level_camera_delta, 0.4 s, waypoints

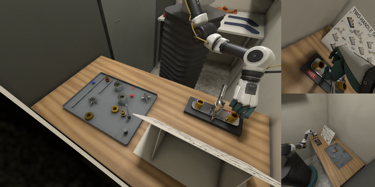R 398 484 298, 0 100 0, -33 0 -94, 18, tips 17 24 106, 17 70 107, 7 43 74, -10 41 66, -22 40 59. Base. Camera 589, -3 76 65, 100 4 0

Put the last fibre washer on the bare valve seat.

R459470516500469500501t500500501i500500500m500500499r500500499l501500499 B500499500
